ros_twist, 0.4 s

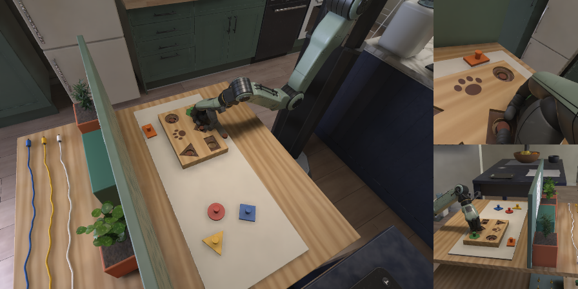R 544 -293 35, 26 -1 -97, -4 -100 0, 8, tips 22 35 129, 24 72 131, 8 52 83, -14 50 73. Base. Camera 1073 103 748, -54 -32 -78, -57 82 6

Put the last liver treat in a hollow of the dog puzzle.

twist: {linear: {x: -0.010, y: 0.033, z: 0.053}, angular: {x: 0.00, y: -0.05, z: -0.11}}
gripper: {position: 0.020}
thumb: {thumb_x: 0.000, thumb_y: -0.019, thumb_z: 0.000}
index: {index_x: -0.003, index_y: 0.026, index_z: -0.002}
middle: {middle_x: 0.000, middle_y: 0.000, middle_z: 0.014}
ring: {ring_x: 0.000, ring_y: -0.002, ring_z: 0.013}
cmd_vel: {linear: {x: 0.000, y: 0.000}, angular: {z: 0.000}}
